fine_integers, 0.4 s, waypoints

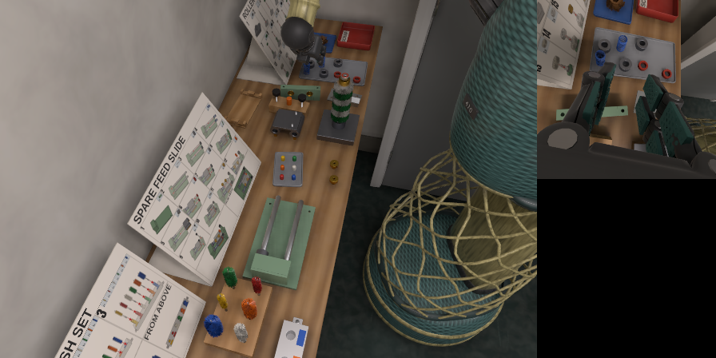R 472 -447 173, -33 -54 -78, -87 49 3, 38. Base. Camera 694 617 1021, -2 -58 -82, -99 11 -5
47214,-44695,17332,12757,-21591,4224,3794,0,0,0

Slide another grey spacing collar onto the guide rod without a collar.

38162,-54675,10632,11068,-19480,5670,3794,-2,1,-5
